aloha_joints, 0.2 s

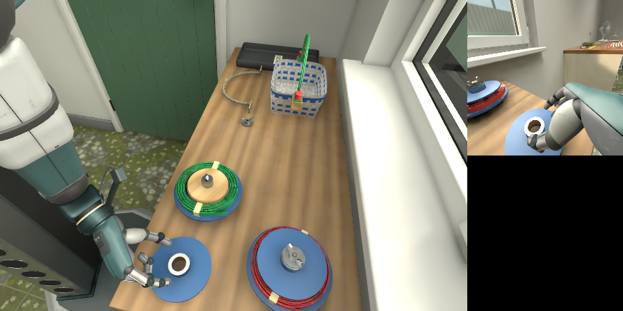R joints 45 96 114 -86 60, 359 -245 51, 72 2 -69, 3 -100 0, 39, tips 15 10 124, 15 84 126, 6 44 74. Torso joints 880. Camera 471 -427 552, 8 66 -75, 99 -10 1
[0.781, 1.671, 1.983, -1.497, 1.045, 0.40, 0.015, 0.010, 0.124, 0.015, 0.084, 0.126, 0.006, 0.044, 0.074, 0.880]

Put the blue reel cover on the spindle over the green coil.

[0.758, 1.711, 1.907, -1.460, 1.043, 0.35, 0.015, 0.015, 0.125, 0.015, 0.079, 0.126, 0.006, 0.043, 0.074, 0.880]
